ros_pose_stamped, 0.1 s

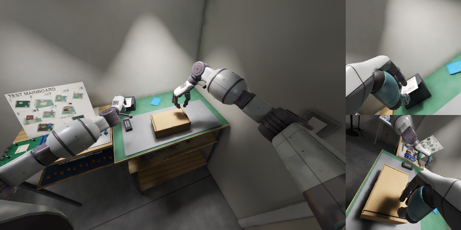R 741 13 1026, 3 -7 -100, -18 98 -7, 16, tips 21 40 153, 30 76 154, 6 77 155. L 747 431 975, 56 17 -81, -78 -23 -59, 23, tips 22 -36 153, 30 -79 155, 6 -79 154. Base. Camera 109 8 1552, 71 7 -70, 10 -99 0
right_pose: {position: {x: 0.7406, y: 0.0133, z: 1.0262}, orientation: {x: -0.093, y: 0.995, z: -0.035, w: 0.012}}
right_gripper: {position: 0.0160}
right_thumb: {thumb_x: 0.0211, thumb_y: 0.0401, thumb_z: 0.1531}
right_index: {index_x: 0.0300, index_y: 0.0763, index_z: 0.1544}
right_middle: {middle_x: 0.0057, middle_y: 0.0766, middle_z: 0.1547}
left_pose: {position: {x: 0.7475, y: 0.4309, z: 0.9747}, orientation: {x: -0.763, y: 0.569, z: -0.182, w: 0.248}}
left_gripper: {position: 0.0225}
left_thumb: {thumb_x: 0.0217, thumb_y: -0.0364, thumb_z: 0.1530}
left_index: {index_x: 0.0300, index_y: -0.0791, index_z: 0.1549}
left_middle: {middle_x: 0.0058, middle_y: -0.0795, middle_z: 0.1543}
base: {forward: 0.0000, left: 0.0000, turn_left: 0.000}

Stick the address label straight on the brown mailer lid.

right_pose: {position: {x: 0.7403, y: 0.0133, z: 1.0257}, orientation: {x: -0.093, y: 0.995, z: -0.035, w: 0.012}}
right_gripper: {position: 0.0165}
right_thumb: {thumb_x: 0.0209, thumb_y: 0.0396, thumb_z: 0.1531}
right_index: {index_x: 0.0300, index_y: 0.0765, index_z: 0.1544}
right_middle: {middle_x: 0.0058, middle_y: 0.0772, middle_z: 0.1547}
left_pose: {position: {x: 0.7477, y: 0.4316, z: 0.9732}, orientation: {x: -0.762, y: 0.567, z: -0.186, w: 0.252}}
left_gripper: {position: 0.0227}
left_thumb: {thumb_x: 0.0215, thumb_y: -0.0356, thumb_z: 0.1531}
left_index: {index_x: 0.0301, index_y: -0.0792, index_z: 0.1555}
left_middle: {middle_x: 0.0057, middle_y: -0.0802, middle_z: 0.1542}
